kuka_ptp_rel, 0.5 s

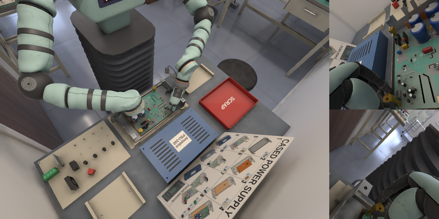R joints 43 46 -58 94 135 -126 -76, 331 -212 48, 0 -1 -100, -99 13 0, 10, tips 13 27 104, 18 49 105, 3 49 105. L joints 52 25 -64 85 63 -57 26, 468 -28 47, 0 0 -100, -56 83 0, 11, tips 12 -26 105, 18 -51 106, 3 -49 106. Torso joints 322. Base. Camera 699 -352 731, -31 37 -88, 65 75 8

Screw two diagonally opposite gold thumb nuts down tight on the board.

R: PTP_REL {A1 -19.56, A2 7.44, A3 18.13, A4 10.97, A5 -18.79, A6 36.26, A7 25.24}
R: GRIP(0.0)
R: SET_thumb({thumb_x 0.3, thumb_y 3.3, thumb_z -1.2})
R: SET_index({index_x 0.0, index_y -2.2, index_z -0.8})
R: SET_middle({middle_x 0.0, middle_y -0.9, middle_z -0.5})
L: PTP_REL {A1 10.12, A2 -12.28, A3 3.28, A4 -34.78, A5 54.41, A6 -28.17, A7 -79.99}
L: GRIP(0.0)
L: SET_thumb({thumb_x 0.6, thumb_y -12.6, thumb_z -4.0})
L: SET_index({index_x -1.0, index_y 10.2, index_z -3.4})
L: SET_middle({middle_x 0.6, middle_y 1.1, middle_z -1.5})
